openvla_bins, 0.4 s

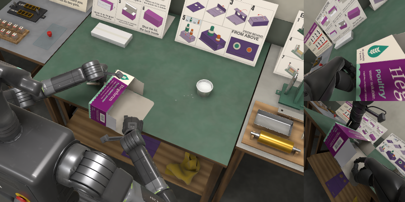R -98 132 1366, -8 41 91, 1 -91 42, 0, tips 32 78 95, 29 110 121, 5 40 64, -10 38 59, -22 37 54. L -223 -85 1475, -10 58 81, -8 80 -59, 8, tips 16 -34 124, 21 -58 126, 5 -57 125, -12 -51 121, -28 -54 109. Base. Camera 1976, 1 -59 -81

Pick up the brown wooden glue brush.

128 128 128 128 128 128 0 128 128 128 128 127 129 128 128 128 128 128 128 128 128 128 129 127 128 128 128 128 0 128 128 128 128 128 128 128 128 128 128 128 128 128 128 128 128 128 128
